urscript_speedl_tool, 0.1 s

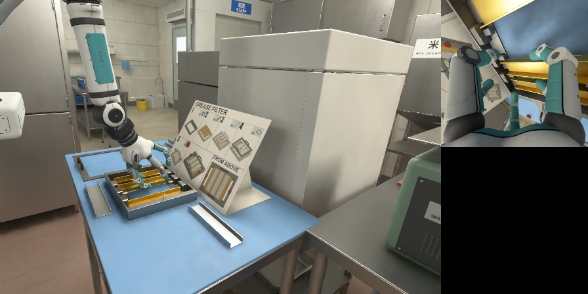R -209 360 775, 39 85 36, -77 8 64, 90, tips 0 -53 147, 51 -16 147, 32 42 147, -31 43 147, -50 -16 147. Base. Camera 408, 1 32 95, 100 -4 0

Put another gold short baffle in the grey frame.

speedl(in_tool([-0.037, -0.007, -0.058, 0.00, 0.00, 0.00]), a=5)
rq_move(109)
set_thumb([0.000, 0.000, 0.000])
set_index([0.000, 0.000, 0.000])
set_middle([0.000, 0.000, 0.000])
set_ring([0.000, 0.000, 0.000])
set_little([0.000, 0.000, 0.000])
set_base([0.000, 0.000, 0.00])
